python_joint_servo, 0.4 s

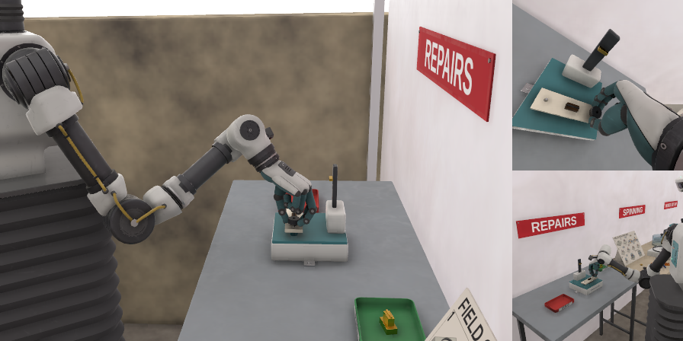R joints 21 11 103 -15 -96 41, 495 -359 90, 0 0 -100, 68 -73 -1, 19, tips 15 30 124, 23 63 125, 6 64 124, -9 40 60, -21 40 55. Torso joints 352. Base. Camera -153 -1356 591, 46 83 -31, 87 -49 -2
arm.servo_j([0.363, 0.193, 1.803, -0.263, -1.669, 0.710])
arm.gripper.move(0.019)
arm.move_thumb(0.015, 0.030, 0.124)
arm.move_index(0.023, 0.063, 0.125)
arm.move_middle(0.006, 0.064, 0.124)
arm.move_ring(-0.009, 0.040, 0.060)
arm.move_little(-0.021, 0.040, 0.055)
torso.move(0.352)
base.move(0.000, 0.000, 0.000)

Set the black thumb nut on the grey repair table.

arm.servo_j([0.334, 0.247, 1.860, -0.141, -1.634, 0.607])
arm.gripper.move(0.005)
arm.move_thumb(0.017, 0.051, 0.117)
arm.move_index(0.022, 0.055, 0.122)
arm.move_middle(0.006, 0.055, 0.121)
arm.move_ring(-0.010, 0.041, 0.056)
arm.move_little(-0.021, 0.040, 0.053)
